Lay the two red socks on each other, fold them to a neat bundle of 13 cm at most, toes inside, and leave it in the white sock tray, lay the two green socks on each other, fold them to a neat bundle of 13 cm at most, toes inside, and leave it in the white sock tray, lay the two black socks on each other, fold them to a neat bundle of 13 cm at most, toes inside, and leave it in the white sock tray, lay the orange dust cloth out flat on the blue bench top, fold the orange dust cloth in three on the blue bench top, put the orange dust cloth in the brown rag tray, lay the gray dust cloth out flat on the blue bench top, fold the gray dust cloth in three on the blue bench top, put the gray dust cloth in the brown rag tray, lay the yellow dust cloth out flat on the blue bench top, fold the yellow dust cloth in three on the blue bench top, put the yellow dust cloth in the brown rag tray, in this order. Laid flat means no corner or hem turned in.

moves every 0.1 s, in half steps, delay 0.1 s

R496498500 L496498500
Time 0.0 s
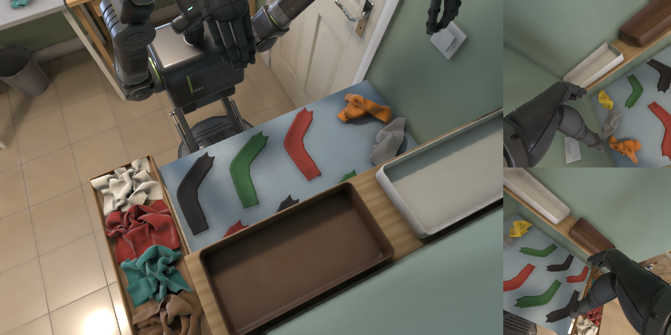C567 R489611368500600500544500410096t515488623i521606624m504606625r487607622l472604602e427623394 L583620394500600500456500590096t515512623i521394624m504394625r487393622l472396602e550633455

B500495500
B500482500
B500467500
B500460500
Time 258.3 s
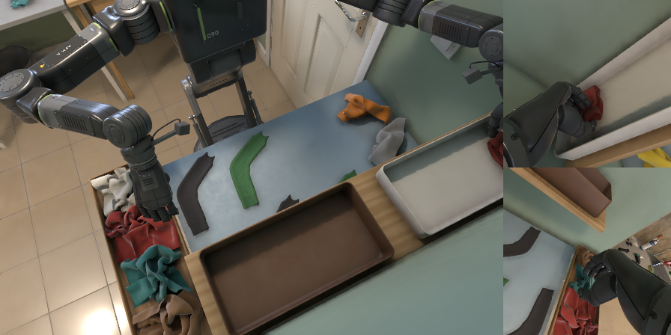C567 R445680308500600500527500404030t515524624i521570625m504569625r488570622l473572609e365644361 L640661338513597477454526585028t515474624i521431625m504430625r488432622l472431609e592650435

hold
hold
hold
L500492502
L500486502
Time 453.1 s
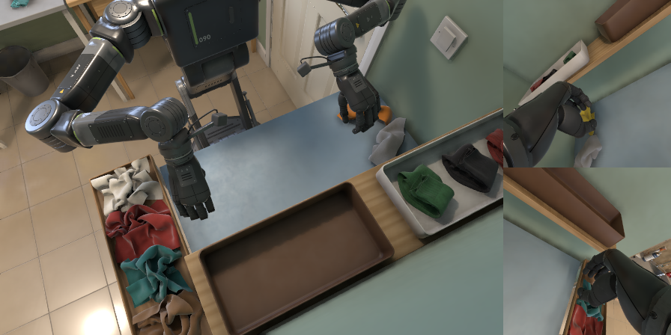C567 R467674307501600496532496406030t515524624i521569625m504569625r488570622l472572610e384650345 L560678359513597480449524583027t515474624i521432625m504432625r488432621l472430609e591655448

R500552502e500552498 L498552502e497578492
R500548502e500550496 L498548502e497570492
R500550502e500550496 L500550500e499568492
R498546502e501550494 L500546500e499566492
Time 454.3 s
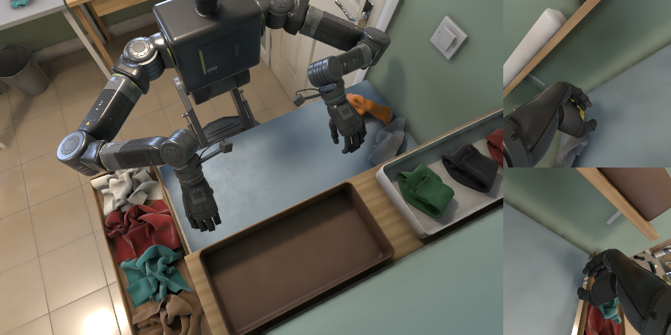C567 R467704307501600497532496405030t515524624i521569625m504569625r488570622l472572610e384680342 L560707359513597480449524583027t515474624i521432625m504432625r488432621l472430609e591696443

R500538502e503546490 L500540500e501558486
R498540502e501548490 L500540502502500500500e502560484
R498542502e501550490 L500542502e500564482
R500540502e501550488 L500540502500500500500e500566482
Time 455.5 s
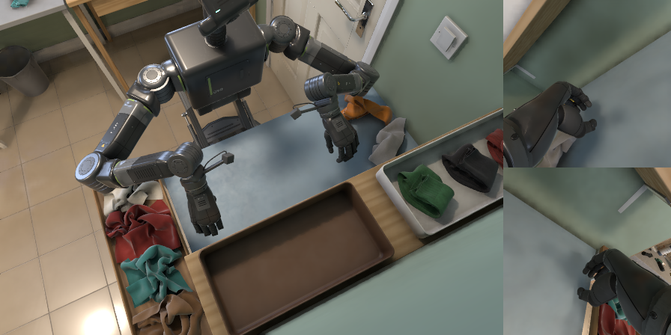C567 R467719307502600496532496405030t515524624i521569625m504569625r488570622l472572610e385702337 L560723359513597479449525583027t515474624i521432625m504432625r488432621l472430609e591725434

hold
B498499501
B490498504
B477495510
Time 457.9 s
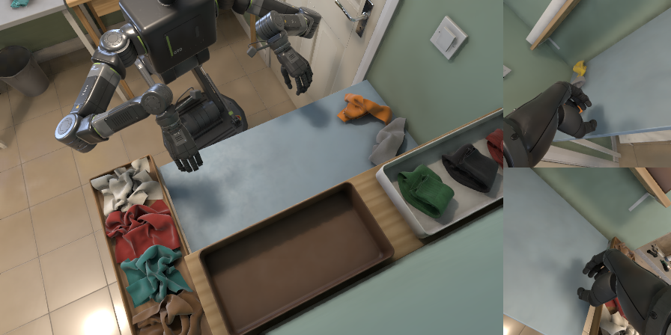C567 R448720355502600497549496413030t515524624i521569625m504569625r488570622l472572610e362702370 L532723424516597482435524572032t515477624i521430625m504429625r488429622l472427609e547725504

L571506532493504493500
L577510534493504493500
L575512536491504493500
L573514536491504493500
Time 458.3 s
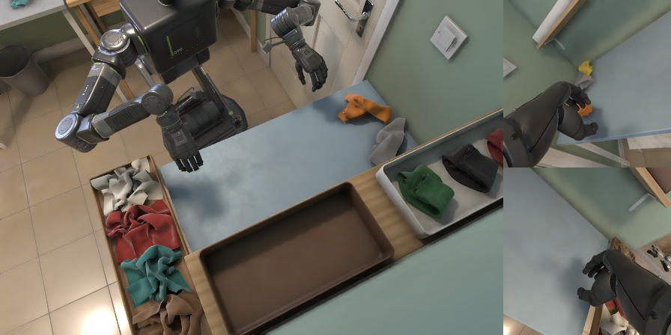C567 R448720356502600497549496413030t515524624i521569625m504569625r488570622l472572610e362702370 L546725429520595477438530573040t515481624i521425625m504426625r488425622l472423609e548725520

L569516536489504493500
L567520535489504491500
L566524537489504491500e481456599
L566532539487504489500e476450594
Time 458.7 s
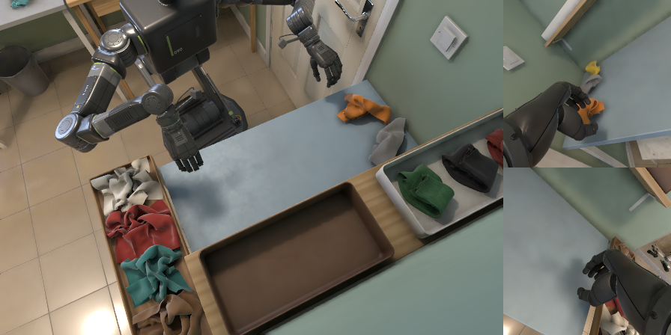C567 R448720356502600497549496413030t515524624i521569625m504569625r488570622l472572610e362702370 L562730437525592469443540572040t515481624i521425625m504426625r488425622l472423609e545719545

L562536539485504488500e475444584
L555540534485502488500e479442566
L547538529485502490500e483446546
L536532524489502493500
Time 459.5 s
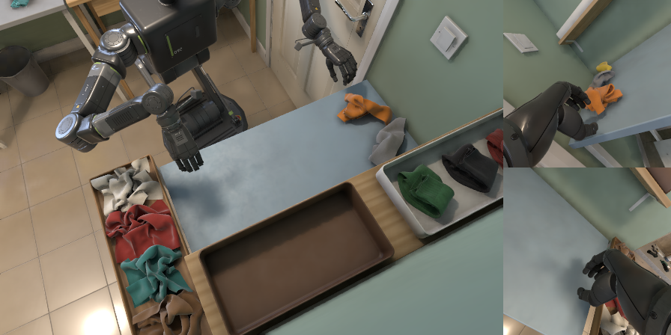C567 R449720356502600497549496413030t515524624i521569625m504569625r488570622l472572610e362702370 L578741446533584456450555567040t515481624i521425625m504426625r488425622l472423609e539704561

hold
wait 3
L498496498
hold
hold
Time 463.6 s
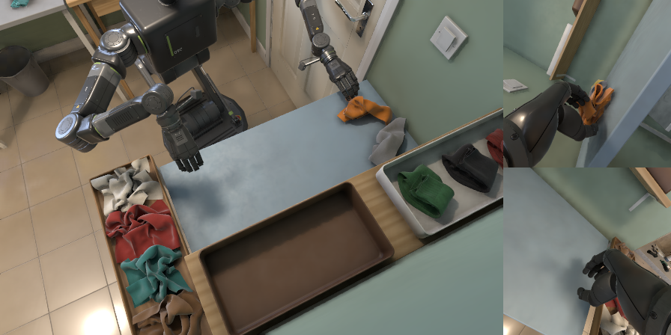C567 R448720356502600497549496413030t515524624i521569625m504569625r488570622l472572610e362702370 L584749435554564446499565576052t515483624i521414626m504416626r488415623l474419609e540720554

Li501487498m500487500r498488499l497490497
Li501487497m500487499r499488498l497490497
Li501488497m500487498r499488497l497490496
Li501488496m500487498r499488497l497490496
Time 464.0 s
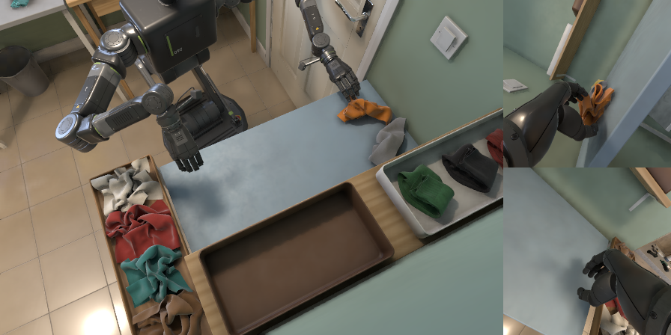C567 R448720356502600497549496413030t515524624i521569625m504569625r488570622l472572610e362702370 L584749435554564446499565576068t515483624i522400624m504400627r487400621l472404606e540720554

Li501488495m500487497r499488496l497491495
Li501488495m500487496r499488495l497491494
Li501488494m500487495r499488495
Li501489494m500488495r499489495l498492494
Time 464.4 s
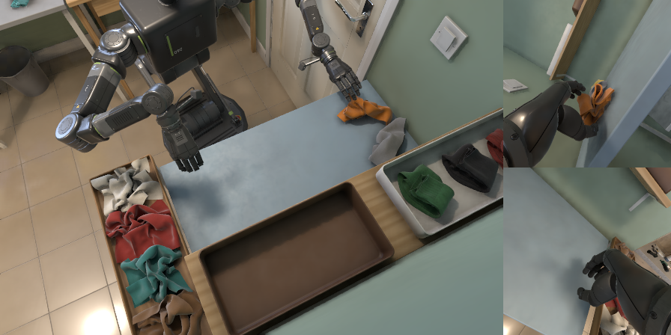C567 R448720356502600497549496413030t515524624i521569625m504569625r488570622l472572610e362702370 L584749435554564446499565576086t515483624i523382618m504382622r485384616l467391599e540720554

Li501489493m500489495r499492496l498492493
Li501489492m500492496r500493496l498493494
Li501492493m500494497r500495497
Li501495496m500496498r500496498l499498498
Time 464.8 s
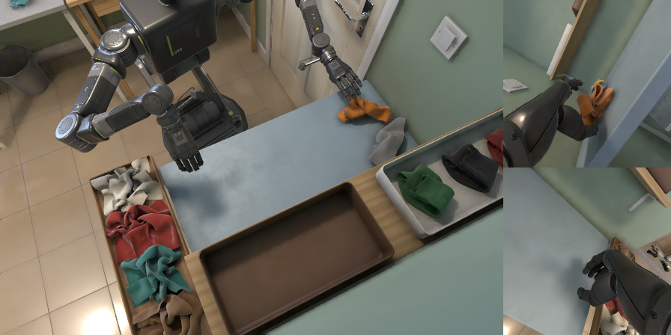C567 R448720356502600497549496413030t515524624i521569625m504569625r488570622l472572610e362702370 L584749435554564446499565576096t515483624i524368609m504369616r485372610l465382591e540720554

Lm500497499r500497499
Lm500497499
Lm500497499r500497499
Lm500497499r499497498
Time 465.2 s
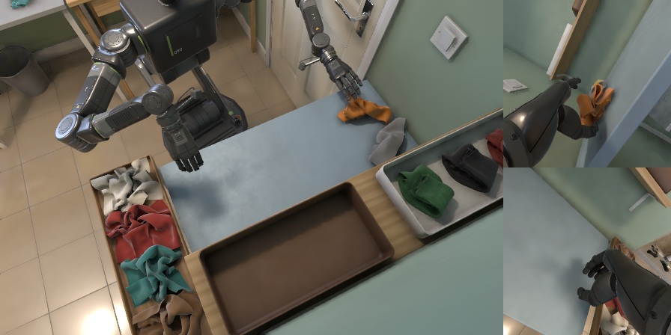C567 R448720356502600497549496413030t515524624i521569625m504569625r488570622l472572610e362702370 L584749435554564446499565576096t515483624i525365606m504364615r484368609l464381590e540720554

Lm500497499r499496498
Lm500497499
Lt508506500m500497499
Lt510491500m500497498
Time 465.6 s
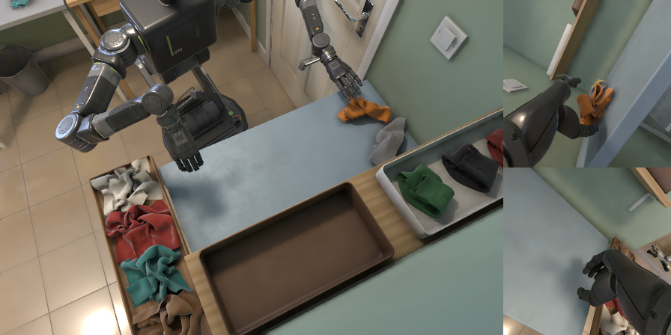C567 R448720356502600497549496413030t515524624i521569625m504569625r488570622l472572610e362702370 L584749435554564446499565576096t515483624i525365606m504360613r484364606l464381590e540720554

Lt510481500
hold
hold
Lt500496500
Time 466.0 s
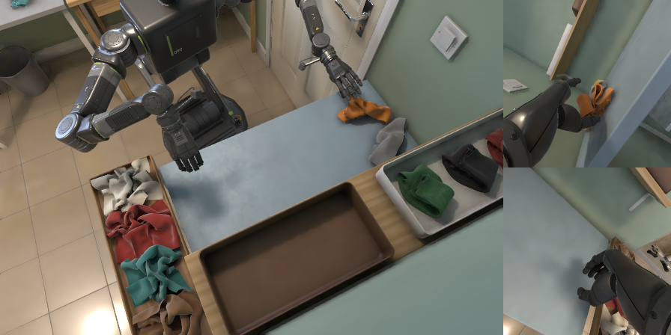C567 R448720356502600497549496413030t515524624i521569625m504569625r488570622l472572610e362702370 L584749435554564446499565576090t526466625i525365606m504358612r484364607l464381590e540720554

Lt500499500
Lt500502501
Lt500504501
Lt499506502
Lt498507502
Lt498508502
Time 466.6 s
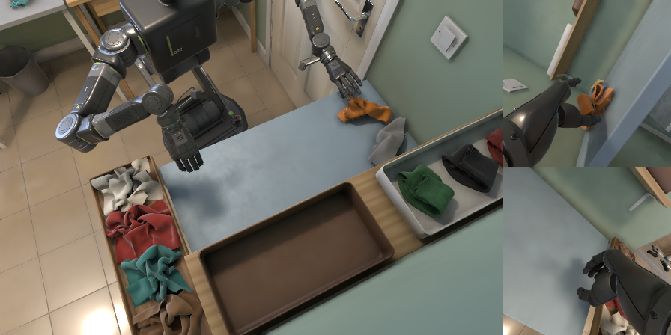C567 R448720356502600497549496413030t515524624i521569625m504569625r488570622l472572610e362702370 L584749435554564446499565576094t525471626i525365606m504358611r484364607l464381590e540720554

Lt495509501
Lt493507501
L500496498t492505500
L504496496t493502500
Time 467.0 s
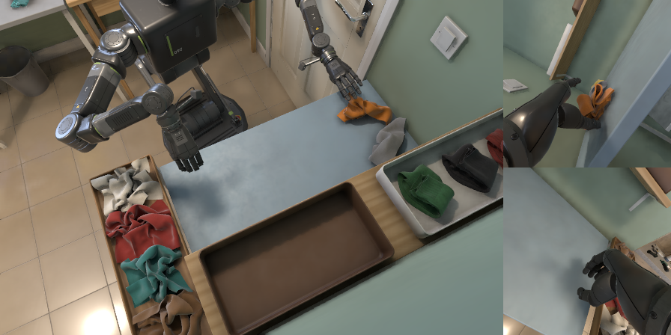C567 R448720356502600497549496413030t515524624i521569625m504569625r488570622l472572610e362702370 L584749435554564446499565576096t519480628i525365606m504358611r484364607l464381590e540720554

L509492493t496499500
L511488493t498499500
L511484493
L506482497t500498500
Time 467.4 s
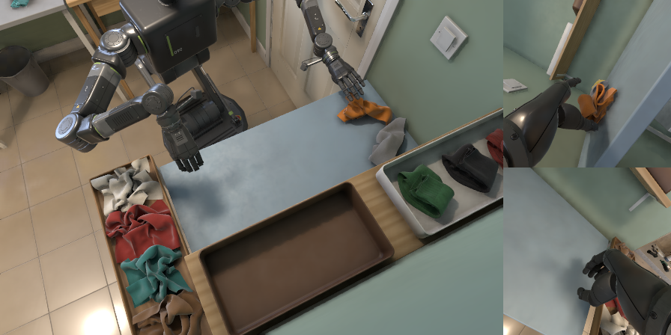C567 R448720356502600497549496413030t515524624i521569625m504569625r488570622l472572610e362702370 L586748433554564446499565576096t514480628i525365606m504358611r484364607l464381590e541719553

L502478498t500499500
L500478500
L498478502
L496480504
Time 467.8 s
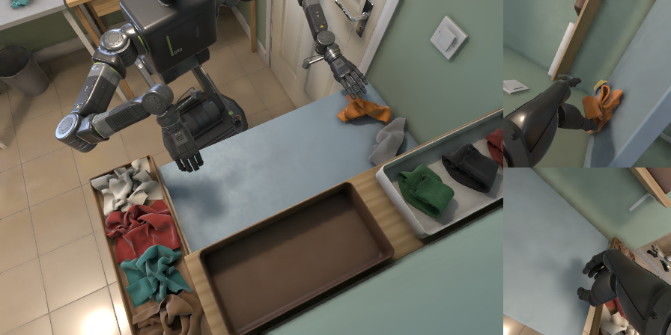C567 R448720356502600497549496413030t515524624i521569625m504569625r488570622l472572610e362702370 L587744433554564446499565576096t514479628i525365606m504358611r484364607l464381590e542716552

L496482504
L498488504
L498492502
hold
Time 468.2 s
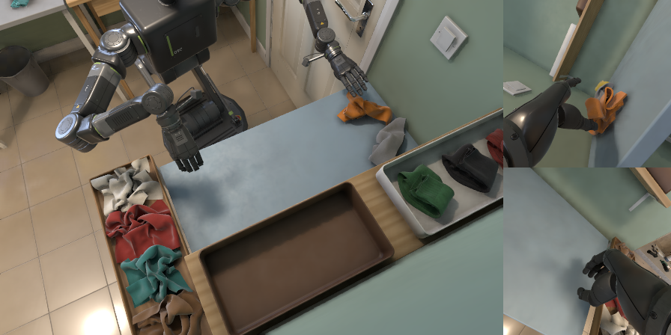C567 R448720356502600497549496413030t515524624i521569625m504569625r488570622l472572610e362702370 L587742434554564446499565576096t514479628i525365606m504358611r484364607l464381590e542715553

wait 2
Li498507506m500512508r502508506l503504504
Li497505504r503511508l504502503
Li498510508m500512508r502511508l502503503
Li499511507m499512506r500512507l499509507
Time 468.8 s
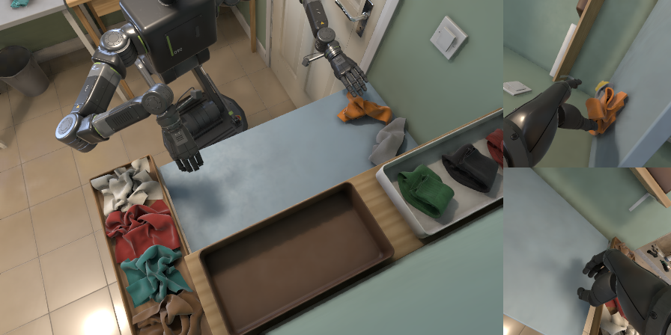C567 R448720356502600497549496413030t515524624i521569625m504569625r488570622l472572610e362702370 L587742433554564446499565576094t514479628i523371611m504368619r486372613l467383593e542715553

Li500511507m499513506r499512506l499509507
Li500512506m499513505r500512506l500509507
Lt500501500i500512505m500513504r501512505l502509506
Li499512505m500513504r501513504l502510505
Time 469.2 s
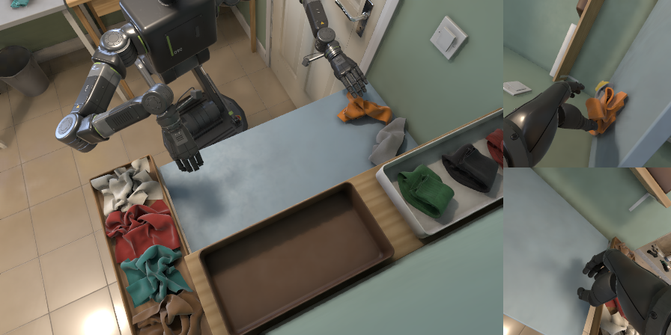C567 R448720356502600497549496413030t515524624i521569625m504569625r488570622l472572610e362702370 L587742433554564446499565576081t514479628i523383619m503381625r485385620l467395602e542715553

Lt501500500i499512504m501513503r501513504l502510505
Lt501496499i499512503m501513502r501511502l501503501
Lt501493499i500513503m500513502r500509501
Lt501492499i500513502m500513501r500506500l500498499
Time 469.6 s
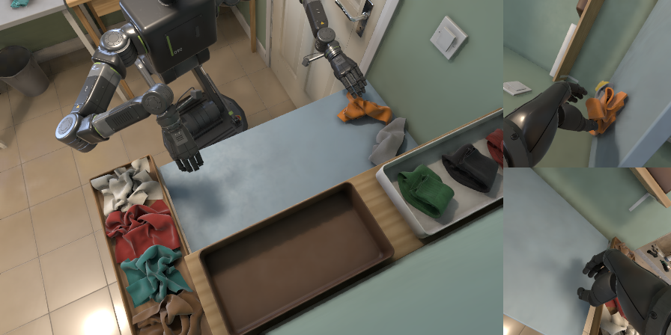C567 R448720356502600497549496413030t515524624i521569625m504569625r488570622l472572610e362702370 L587742433554564446499565576061t515477628i522401625m504400629r487402625l470407608e542715553

Lt501491498i500511501m500510500r500505500l499497499
Lt501493498r500505500
Lt500483498i499498499m500490496r501494497l502506501
L500498500t499492499i499499499m500492496r501493497l503505502
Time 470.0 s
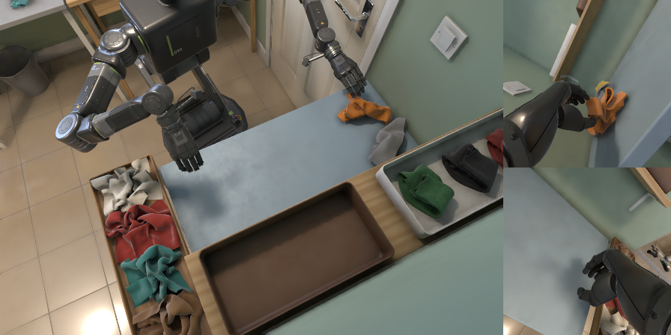C567 R448720356502600497549496413030t515524624i521569625m504569625r488570622l472572610e362702370 L587742433554564446499565576040t516468626i522413626m504411629r487408625l470406608e542715553

Lt499493499i500501499m500496497r501495497
L500498500t500494499r500501499l501505500
L500498500i500504500m500504500r500504500l500505500
L500498498i500505500m500504499r500505500l500504500
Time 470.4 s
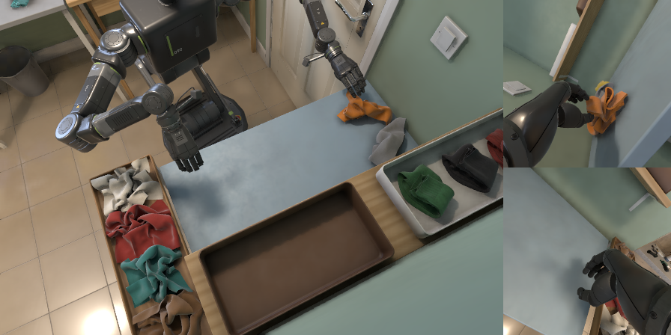C567 R448720356502600497549496413030t515524624i521569625m504569625r488570622l472572610e362702370 L587742433554564446499565576032t515456625i521414625m504405626r488404622l473414610e542715553

Li500505500m500504499r500505500l500504500
Lt500499500i500505500m500505500r500504500l500505500
Li500505500m500505500r500505500
Li500505500m500505500r500505500l500504500
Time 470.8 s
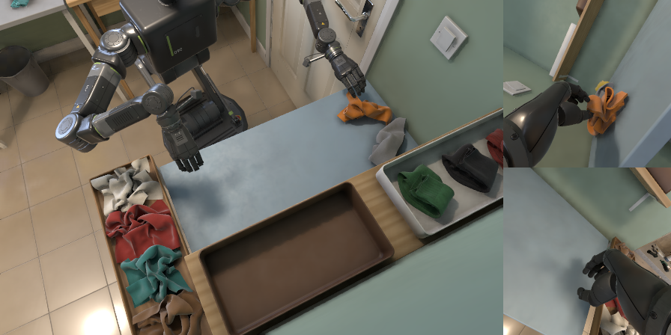C567 R448720356502600497549496413030t515524624i521569625m504569625r488570622l472572610e362702370 L588742433554564446499565576024t515454625i521419625m504410625r488409622l473419609e542715553

Li500505500m500505500r500505500l500505500
Li500505500m500505500r500505500
Li500505500m500505500r500505500l500504500
Li500505500m500505500r500505500l500505500
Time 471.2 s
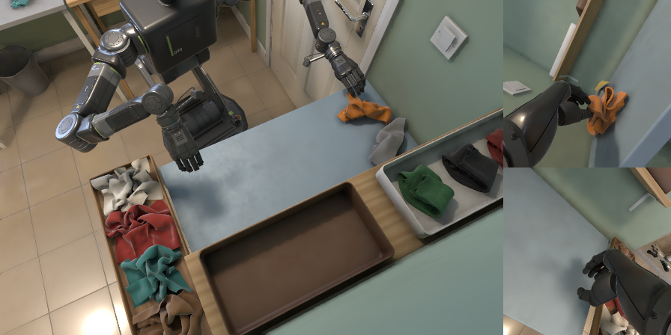C567 R448720356502600497549496413030t515524624i521569625m504569625r488570622l472572610e362702370 L587742433554564446499565576017t515453625i521426625m504417625r488416622l472425609e542715553

Li500505500m500505500r500505500
Li500505500m500505500r500505500l500505500
Li500505500m500505500r500505500l500505500
Li500505500m500505500r500505500l500505500
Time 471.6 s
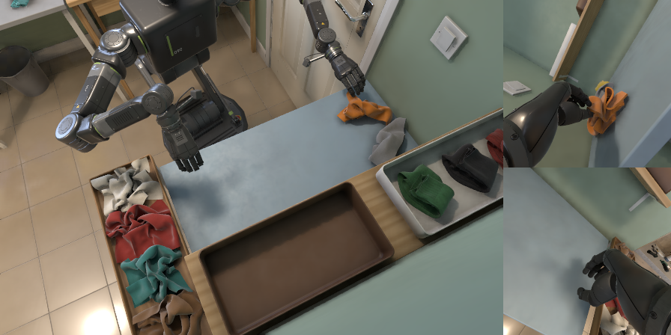C567 R448720356502600497549496413030t515524624i521569625m504569625r488570622l472572610e362702370 L587742433554564446499565576011t515453625i521431625m504422625r488421622l472430609e542715553

Li500505500m500505500r500505500l500505500
Li500506500m500505500r500505500l500505500
Li500506500m500505500r500505500l500505500
Li500506500m500505500r500505500l500506500
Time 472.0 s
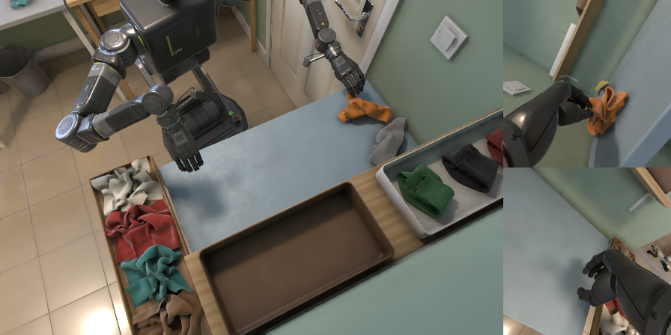C567 R448720356502600497549496413030t515524624i521569625m504569625r488570622l472572610e362702370 L587742433554564446499565576005t515454625i521437626m504429625r488428622l472437609e542715553

Li500507499m500505500r500505500l500506500
Li500508499m500505500r500505500l500506500
Li500508499m500505500r500505500l501506500
Li500508499m500505500r500505500l501506500
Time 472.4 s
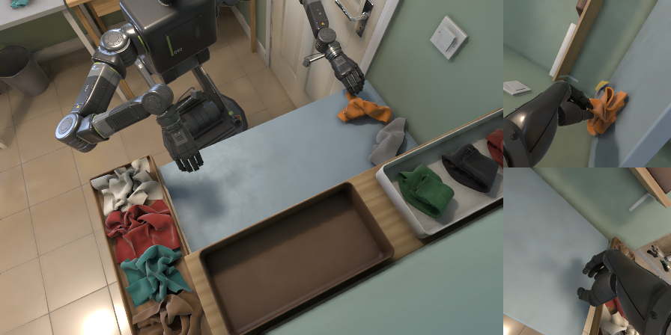C567 R448720356502600497549496413030t515524624i521569625m504569625r488570622l472572610e362702370 L587742433554564446499565576003t515456625i521441626m504435625r488433622l472443609e542715553

Li499503499m500505500r500505500l500506500
Lm500505500r500505500
Lm500505500r500505500
Lm500505500r500505500
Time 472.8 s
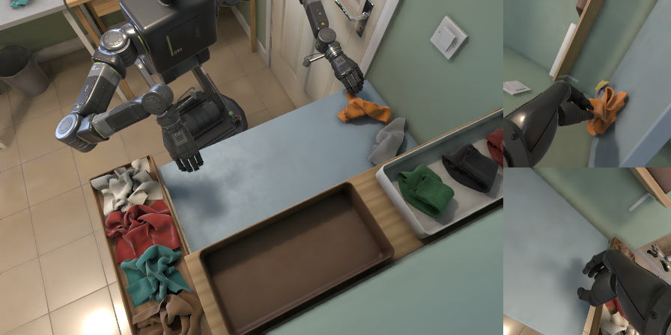C567 R448720356502600497549496413030t515524624i521569625m504569625r488570622l472572610e362702370 L587742433554564446499565576000t515457626i521442627m504441625r488440622l472450610e542715553

Li500503499m500505500r500506500
Lm500505500r500506500
Lm500505500r500506500
L494488497500498504500m500506500r500506500
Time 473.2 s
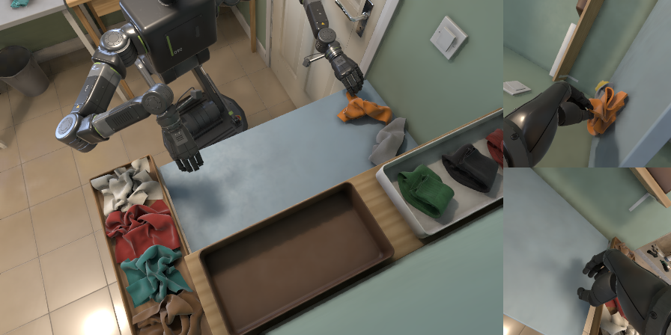C567 R448720356502600497549496413030t515524624i521569625m504569625r488570622l472572610e362702370 L587742433554564446499565576000t515456626i521442627m504447626r488447622l472451609e542715553

L490478495499496508500t500495499i500504499m500502500
L485466492499492512500t501485495i499510497m500503498r500503499
L481458490500488514500t503474489i499516494m501505496
L475452485500488516500t504466484i498520492m501508495
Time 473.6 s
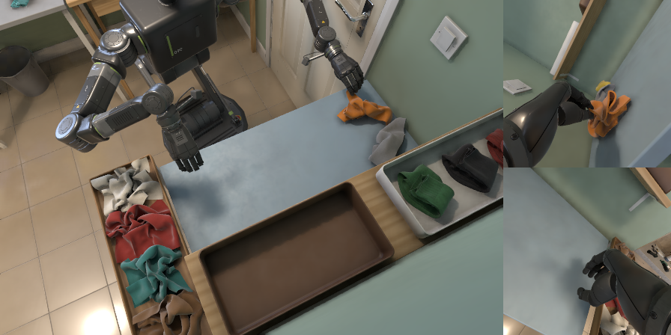C567 R448720356502600497549496413030t515524624i521569625m504569625r488570622l472572610e362702370 L586738432552567447492565575000t515456625i521442627m504450626r488453622l472451609e544711551

L474450483500488516500t504467484
L472450481500490516500
L470450481502490516500
L466450478502492514500
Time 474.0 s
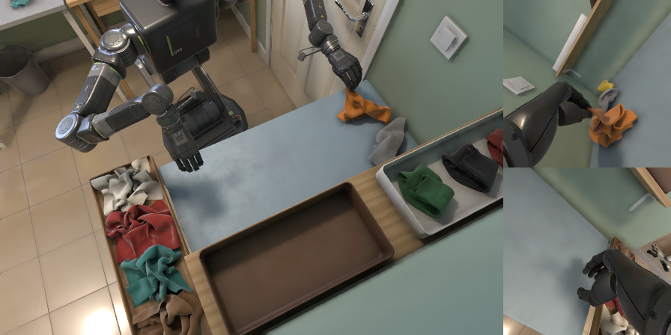C567 R448720356502600497549496413030t515524624i521569625m504569625r488570622l472572610e362702370 L582730429549572451480564575000t513454624i517442626m504450625r488453621l472451609e545710549

L464448476500492514500
L459446471500494514500e515496455
L459446469501494512500e516494447
L455446465503494512500e517494439
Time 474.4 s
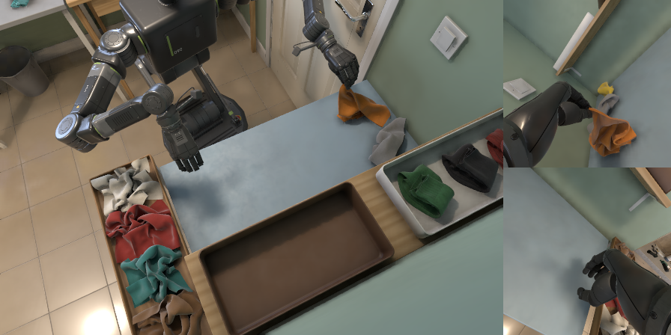C567 R448720356502600497549496413030t515524624i521569625m504569625r488570622l472572610e362702370 L574719423543578455469560574000t513453624i517442626m504450625r488453621l472451609e548709540

L456446463503494512500e517496435
L456444463501496510500
L458444463501496510500
L459442465501496508500
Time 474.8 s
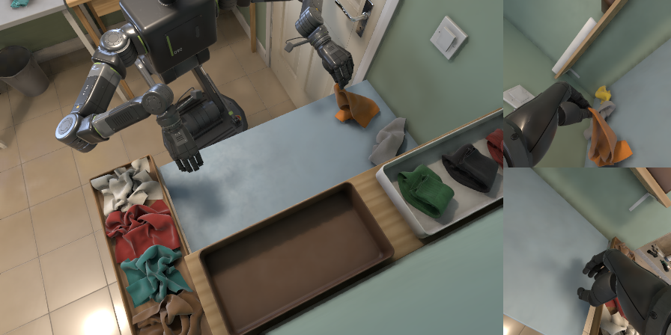C567 R448720356502600497549496413030t515524624i521569625m504569625r488570622l472572610e362702370 L565709416538582457462556574000t513453624i517442626m504450625r488453621l472451609e551708527

L461440466499498508500
L463440468499500508500
L465438466499502508500
L467436466499502506500
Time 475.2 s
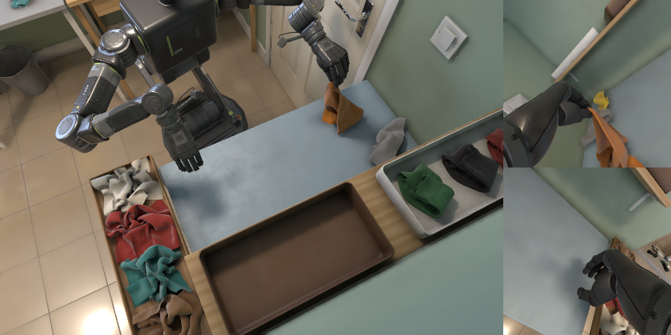C567 R448720356502600497549496413030t515524624i521569625m504569625r488570622l472572610e362702370 L558698409533584458457553573000t513453624i517442626m504450625r488453621l472451609e552704514

L470434465499502506500
L470434465499502506500e494462441
L468434464498502504500
L469436467498502504500
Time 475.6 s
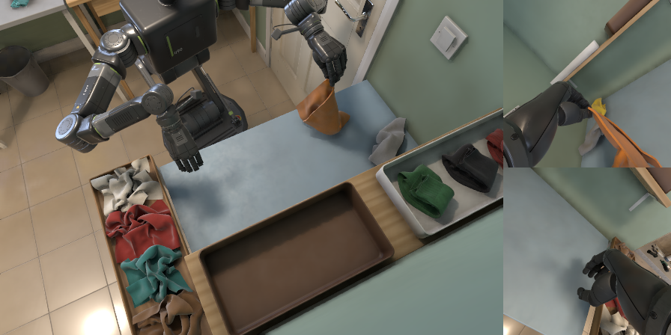C567 R448720356502600497549496413030t515524624i521569625m504569625r488570622l472572610e362702370 L552687402530585457457552574000t513453624i517442626m504450625r488453621l472451609e552699505

L470434465500504504500
L469436467500504504500
L468440464500504502500
L467444466500504502500
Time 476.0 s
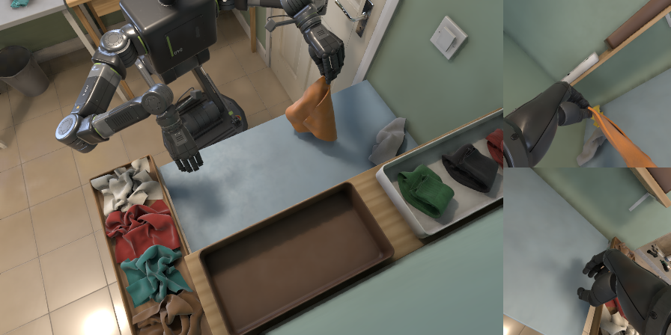C567 R448720355502600497549496413030t515524624i521569625m504569625r488570622l472572610e362702370 L545673394526586456457551575000t513453624i517442626m504450625r488453621l472451609e548690491

L465444466
L465446466502502500500
L465448466502504500500
L465450466502504500500e468456458
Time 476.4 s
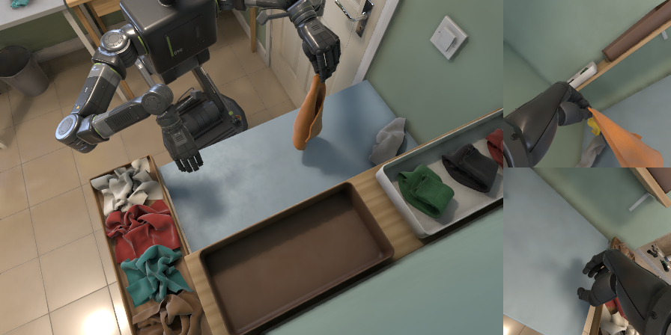C567 R448720355502600497549496413030t515524624i521569625m504569625r488570622l472572610e362702370 L539663387524587457458549576000t513453624i517442626m504450625r488453621l472451609e542682481

R500498502 L467452468502504500500e466456460
L469456471e467460466
L471462473500502502500
L478470480500502502500
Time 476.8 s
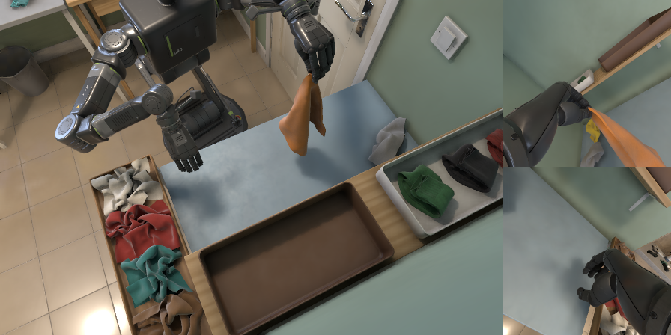C567 R448720355502600497549496413030t515524624i521569625m504569625r488570622l472572610e362702370 L533655381523588458460548578000t513453624i517442626m504450625r488453621l472451609e537675476

L483478486500502500500
L493486493
L496492500
hold
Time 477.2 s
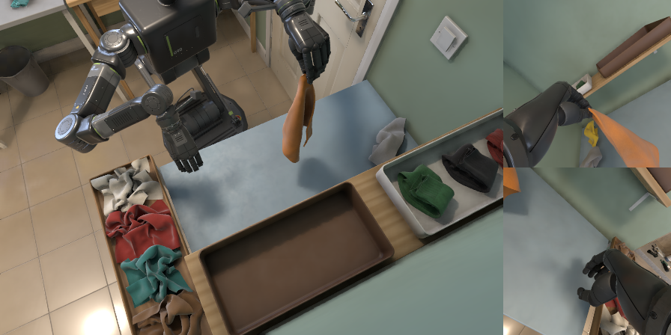C567 R448720355502600497549496413030t515524624i521569625m504569625r488570622l472572610e362702370 L529651377522588458460547579000t513453624i517442626m504450625r488453621l472451609e533671472

hold
hold
hold
hold
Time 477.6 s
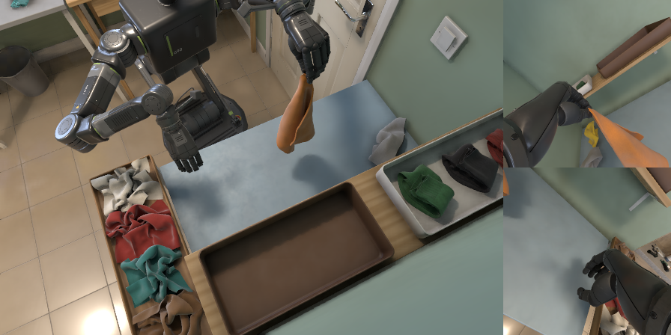C567 R448720355502600497549496413030t515524624i521569625m504569625r488570622l472572610e362702370 L529651377522588458460548579000t513453624i517442626m504450625r488453621l472451609e533671472

L504498504
hold
hold
L502498504
